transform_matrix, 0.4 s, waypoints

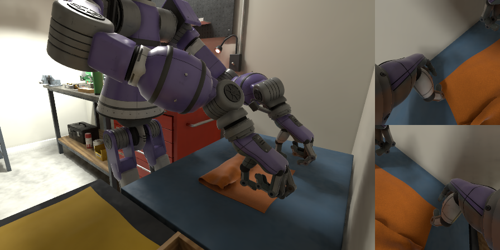R 543 -115 891, 0 -1 -100, 100 6 0, 15, tips 17 26 106, 17 68 108, 7 44 74, -10 40 66. L 549 94 891, -1 0 -100, -99 12 1, 15, tips 17 -26 107, 17 -69 108, 7 -44 75, -10 -41 66. Base. Camera 657 -509 1156, -61 74 -28, 77 64 1
right matrix: -0.058 0.998 -0.002 0.543 0.998 0.058 -0.006 -0.115 -0.006 -0.002 -1.000 0.891; gripper: 0.015; thumb: 0.017 0.026 0.106; index: 0.017 0.068 0.108; middle: 0.007 0.044 0.074; ring: -0.010 0.040 0.066
left matrix: -0.117 -0.993 -0.006 0.549 -0.993 0.117 -0.001 0.094 0.002 0.006 -1.000 0.891; gripper: 0.015; thumb: 0.017 -0.026 0.107; index: 0.017 -0.069 0.108; middle: 0.007 -0.044 0.075; ring: -0.010 -0.041 0.066
base: 0.000 0.000 0.000

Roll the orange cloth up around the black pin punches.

right matrix: -0.058 0.998 0.003 0.548 0.998 0.059 -0.006 -0.117 -0.006 0.003 -1.000 0.857; gripper: 0.016; index: 0.018 0.068 0.108; middle: 0.007 0.044 0.075
left matrix: -0.117 -0.993 -0.002 0.552 -0.993 0.117 -0.001 0.097 0.001 0.001 -1.000 0.856; gripper: 0.016; thumb: 0.017 -0.026 0.106; ring: -0.010 -0.040 0.065
